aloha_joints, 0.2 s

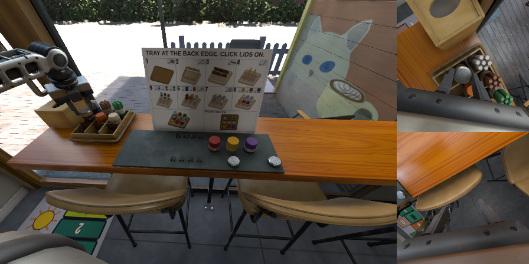R joints 129 70 -120 93 -77 97 20, 422 -416 184, 0 0 -100, 0 -100 0, 70. L joints 91 79 -90 76 77 -83 58, 441 592 92, 13 22 -97, 87 -50 0, 39. Torso joints 483. Base. Head 17 43. Camera 119 24 411, 70 22 -68, 29 -96 0
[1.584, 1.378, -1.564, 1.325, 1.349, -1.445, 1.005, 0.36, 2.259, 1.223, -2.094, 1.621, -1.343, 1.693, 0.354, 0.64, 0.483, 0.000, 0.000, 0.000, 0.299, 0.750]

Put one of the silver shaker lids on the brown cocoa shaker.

[1.570, 1.379, -1.568, 1.325, 1.350, -1.429, 1.009, 0.00, 2.259, 1.223, -2.094, 1.621, -1.344, 1.692, 0.354, 0.64, 0.483, 0.000, 0.000, 0.000, 0.296, 0.750]
